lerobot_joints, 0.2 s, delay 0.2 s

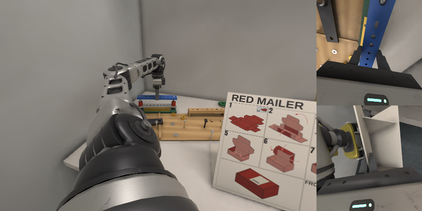R joints 130 50 -117 126 -31 74 -25, 242 -110 174, -46 35 -81, 87 0 -50, 3. L joints 47 96 -43 53 -90 96 122, 247 724 106, -1 1 -100, 29 96 0, 42. Torso joints 326. Base. Head 74 29. Camera 66 87 406, 25 84 -48, 96 -28 0
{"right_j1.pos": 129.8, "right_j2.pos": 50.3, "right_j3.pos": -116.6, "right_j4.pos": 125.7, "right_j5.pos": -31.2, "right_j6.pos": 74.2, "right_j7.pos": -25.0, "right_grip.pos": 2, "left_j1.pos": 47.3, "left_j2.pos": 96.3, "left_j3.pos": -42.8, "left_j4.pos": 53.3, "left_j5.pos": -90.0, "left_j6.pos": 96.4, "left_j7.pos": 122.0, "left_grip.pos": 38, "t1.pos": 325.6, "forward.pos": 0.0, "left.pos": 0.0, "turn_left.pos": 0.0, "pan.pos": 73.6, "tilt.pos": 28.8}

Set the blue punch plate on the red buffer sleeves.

{"right_j1.pos": 129.7, "right_j2.pos": 50.3, "right_j3.pos": -116.6, "right_j4.pos": 125.5, "right_j5.pos": -30.8, "right_j6.pos": 74.5, "right_j7.pos": -25.1, "right_grip.pos": 0, "left_j1.pos": 45.8, "left_j2.pos": 97.2, "left_j3.pos": -48.0, "left_j4.pos": 54.5, "left_j5.pos": -85.5, "left_j6.pos": 91.4, "left_j7.pos": 122.4, "left_grip.pos": 29, "t1.pos": 325.9, "forward.pos": 0.0, "left.pos": 0.0, "turn_left.pos": 0.0, "pan.pos": 73.5, "tilt.pos": 28.8}
